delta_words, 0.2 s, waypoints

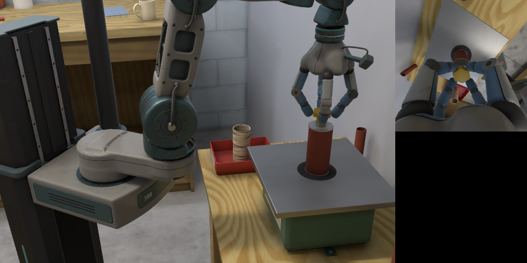R 266 403 907, 0 100 0, -98 0 19, 37, tips 0 -27 158, 29 0 158, 0 29 158, -28 0 158. Base. Camera 712, -2 44 90, 100 4 0

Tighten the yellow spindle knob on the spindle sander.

R left 1 cw 24 close 19t500524486i465500480m500466480r535500479 B500500500
